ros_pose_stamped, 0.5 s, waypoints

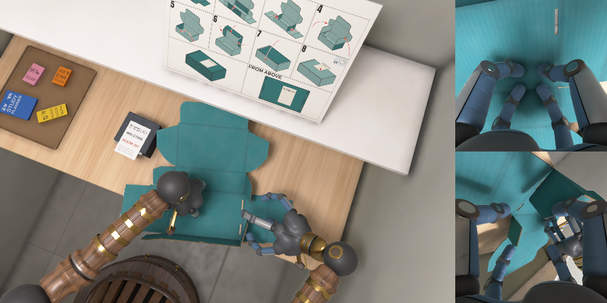R 633 -335 93, 12 73 -67, -9 68 73, 100, tips 0 -60 179, 60 0 179, 0 60 179, -60 0 179. L 616 -96 21, 0 0 -100, -79 61 0, 38, tips 0 29 179, 29 -1 179, 0 -29 179, -28 0 179. Base. Camera 573 -261 1134, 21 8 -97, 35 -94 0
right_pose: {position: {x: 0.6328, y: -0.3348, z: 0.0934}, orientation: {x: -0.017, y: 0.914, z: 0.399, w: 0.071}}
right_gripper: {position: 0.0999}
right_thumb: {thumb_x: 0.0000, thumb_y: -0.0597, thumb_z: 0.1787}
right_index: {index_x: 0.0600, index_y: 0.0000, index_z: 0.1786}
right_middle: {middle_x: 0.0000, middle_y: 0.0597, middle_z: 0.1786}
right_ring: {ring_x: -0.0599, ring_y: 0.0002, ring_z: 0.1788}
left_pose: {position: {x: 0.6163, y: -0.0957, z: 0.0211}, orientation: {x: 0.441, y: -0.898, z: 0.000, w: 0.001}}
left_gripper: {position: 0.0381}
left_thumb: {thumb_x: 0.0000, thumb_y: 0.0287, thumb_z: 0.1790}
left_index: {index_x: 0.0293, index_y: -0.0011, index_z: 0.1790}
left_middle: {middle_x: 0.0004, middle_y: -0.0290, middle_z: 0.1789}
left_ring: {ring_x: -0.0284, ring_y: 0.0001, ring_z: 0.1787}
base: {forward: 0.0000, left: 0.0000, turn_left: 0.000}

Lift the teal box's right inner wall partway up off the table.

right_pose: {position: {x: 0.7107, y: -0.3500, z: 0.0886}, orientation: {x: 0.164, y: 0.905, z: 0.382, w: 0.090}}
right_gripper: {position: 0.1000}
right_thumb: {thumb_x: 0.0000, thumb_y: -0.0600, thumb_z: 0.1787}
right_middle: {middle_x: 0.0000, middle_y: 0.0600, middle_z: 0.1787}
right_ring: {ring_x: -0.0601, ring_y: 0.0001, ring_z: 0.1789}
left_pose: {position: {x: 0.6125, y: -0.0941, z: 0.0069}, orientation: {x: 0.441, y: -0.898, z: -0.001, w: 0.000}}
left_gripper: {position: 0.0430}
left_thumb: {thumb_x: 0.0000, thumb_y: 0.0327, thumb_z: 0.1800}
left_index: {index_x: 0.0323, index_y: -0.0002, index_z: 0.1810}
left_middle: {middle_x: 0.0002, middle_y: -0.0295, middle_z: 0.1798}
left_ring: {ring_x: -0.0279, ring_y: 0.0005, ring_z: 0.1789}
base: {forward: 0.0000, left: 0.0001, turn_left: 0.000}
